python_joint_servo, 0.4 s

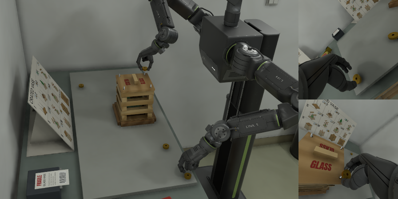R joints 130 23 -125 135 79 -79 137, 402 -101 1076, -1 0 -100, 86 -50 0, 20, tips 12 23 104, 20 55 105, 5 56 105, -8 35 47, -18 35 43. L joints 94 108 -126 126 44 -33 40, 350 420 908, 0 0 -100, -100 0 0, 31, tips 13 -17 105, 20 -61 106, 5 -61 105, -9 -33 55, -18 -33 50. Torso joints 778. Base. Camera 770 1274 1788, -24 -82 -53, -97 25 5
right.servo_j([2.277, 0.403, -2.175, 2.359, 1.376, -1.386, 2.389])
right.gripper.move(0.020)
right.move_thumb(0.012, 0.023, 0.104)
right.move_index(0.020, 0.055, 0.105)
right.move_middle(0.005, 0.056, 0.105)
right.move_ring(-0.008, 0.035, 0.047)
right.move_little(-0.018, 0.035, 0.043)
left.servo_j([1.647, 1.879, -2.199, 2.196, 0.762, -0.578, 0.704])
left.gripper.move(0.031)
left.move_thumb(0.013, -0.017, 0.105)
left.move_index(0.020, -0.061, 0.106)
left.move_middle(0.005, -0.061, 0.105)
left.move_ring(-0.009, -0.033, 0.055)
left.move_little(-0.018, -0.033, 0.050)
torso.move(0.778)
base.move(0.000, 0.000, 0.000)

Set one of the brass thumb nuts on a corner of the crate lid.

right.servo_j([2.277, 0.387, -2.196, 2.359, 1.363, -1.368, 2.407])
right.gripper.move(0.005)
right.move_thumb(0.013, 0.037, 0.100)
right.move_index(0.019, 0.049, 0.103)
right.move_middle(0.005, 0.049, 0.102)
left.servo_j([1.649, 1.876, -2.202, 2.196, 0.758, -0.578, 0.709])
left.gripper.move(0.041)
left.move_thumb(0.013, -0.012, 0.105)
left.move_index(0.020, -0.066, 0.106)
left.move_middle(0.005, -0.067, 0.105)
left.move_little(-0.017, -0.033, 0.050)
